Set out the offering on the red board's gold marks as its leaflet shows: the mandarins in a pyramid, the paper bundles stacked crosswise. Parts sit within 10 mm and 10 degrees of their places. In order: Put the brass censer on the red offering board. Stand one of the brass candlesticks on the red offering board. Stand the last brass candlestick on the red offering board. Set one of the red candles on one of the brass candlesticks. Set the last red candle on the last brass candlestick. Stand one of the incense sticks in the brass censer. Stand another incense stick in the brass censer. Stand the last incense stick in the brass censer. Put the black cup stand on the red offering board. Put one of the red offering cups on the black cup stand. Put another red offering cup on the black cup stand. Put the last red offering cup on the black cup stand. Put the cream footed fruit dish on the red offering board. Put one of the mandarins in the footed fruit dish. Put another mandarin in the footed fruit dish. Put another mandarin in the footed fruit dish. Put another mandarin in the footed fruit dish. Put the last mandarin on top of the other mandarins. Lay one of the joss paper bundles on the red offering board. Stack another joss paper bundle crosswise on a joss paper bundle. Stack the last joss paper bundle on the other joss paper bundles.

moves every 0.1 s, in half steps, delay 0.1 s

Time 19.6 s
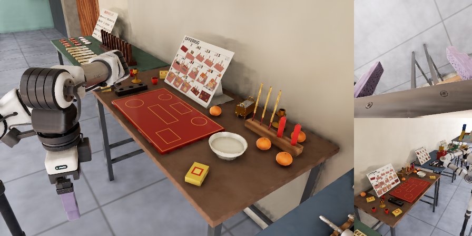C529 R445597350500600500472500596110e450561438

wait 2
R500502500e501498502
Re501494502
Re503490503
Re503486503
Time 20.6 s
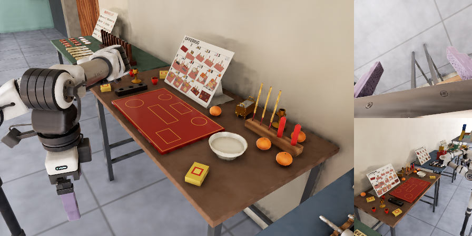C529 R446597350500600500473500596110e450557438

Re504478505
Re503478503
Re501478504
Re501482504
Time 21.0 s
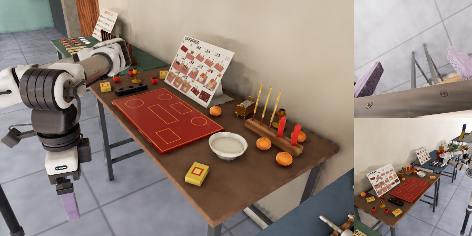C529 R446597350500600500472500596110e451552439

R498498501e503482503
Re502482501
Re501484502
Re501488502
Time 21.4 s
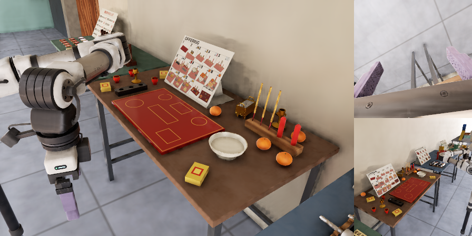C529 R445597350500600500472500596110e452548440

hold
R500498500
hold
hold
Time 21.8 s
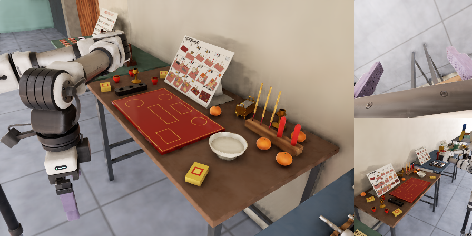C529 R445597350500600500472500596110e452547440

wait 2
B505498504
B513495512
B522492521
B531489528
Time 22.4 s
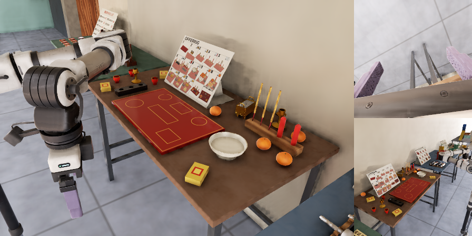C529 R448597352501600500471500596110e453547442

B540487536
B548484543
B554482549
B559481553
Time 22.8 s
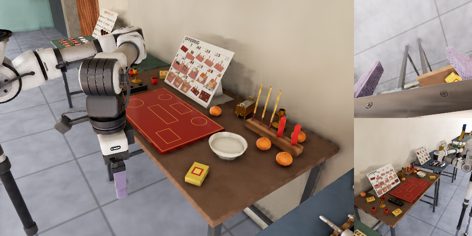C529 R468597365500600500462500592110e464547455

B563480557
B567479560
B568479562
B568479562
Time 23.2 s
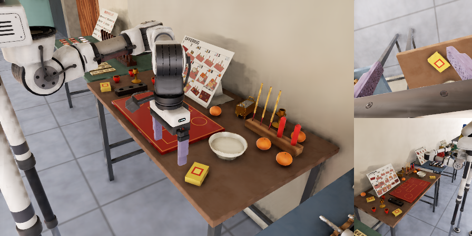C529 R497597391500600500447500585110e478547479

B567479561
B564480558
B560481555
B555482550
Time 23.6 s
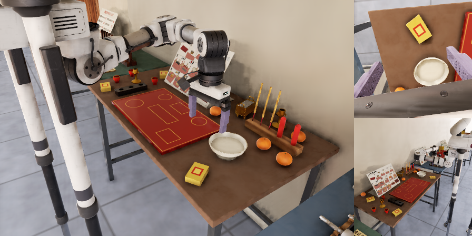C529 R523597425500600500433500574110e489547508

B549484545
B542486538
B534488531
B525491523
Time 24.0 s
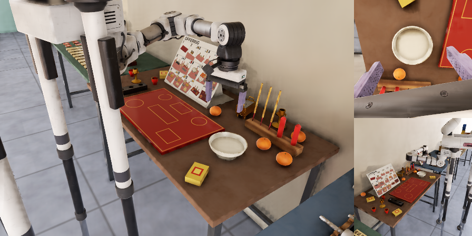C529 R538597453500600500423500564110e493547530

B515495514
B506498506
hold
hold
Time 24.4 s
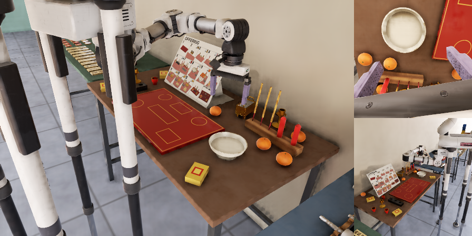C529 R543597463500600500420500561110e494547538

hold
hold
R501488510500500500470
R501478525
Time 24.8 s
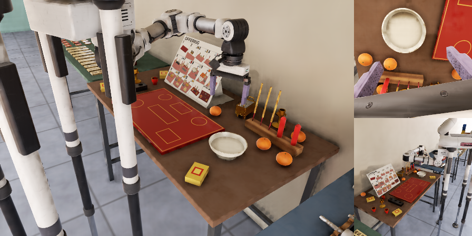C529 R543597462500600500421500561110e494547538

R503486553500502500500
R504504580
R504520596500502500500
R505528598500502500500
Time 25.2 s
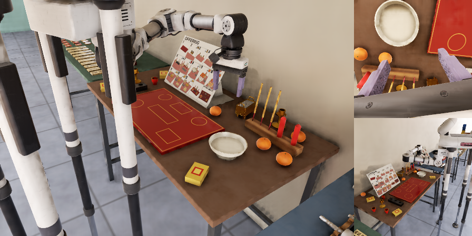C529 R543595473500600500421500561080e486547542

R509534599500504500500
R516538600
R527540596500502500500
R538540591502502499500
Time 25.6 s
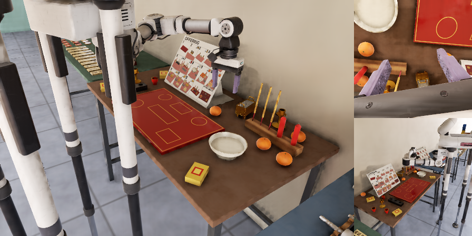C529 R546602494500600499422501563080e473553547

R551540583502504499500
R559540577
R570540570500502500500
R578540563502504499500
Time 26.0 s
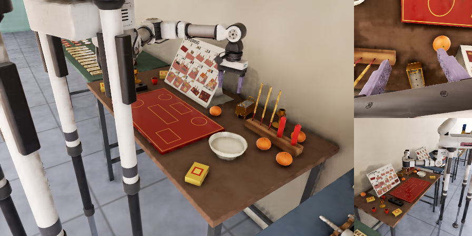C529 R556610512500600499424501565080e473557548

R582540556502504499500e559524479
R584542553
R576552547502502499500
R565558540
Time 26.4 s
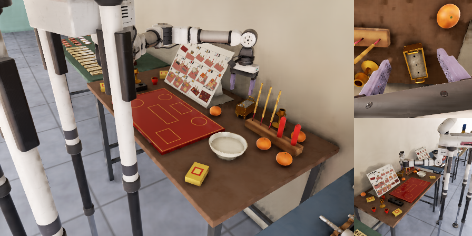C529 R572618524500600499425500566080e484561544

R547550526501502498500
R524540512
R509522502
hold
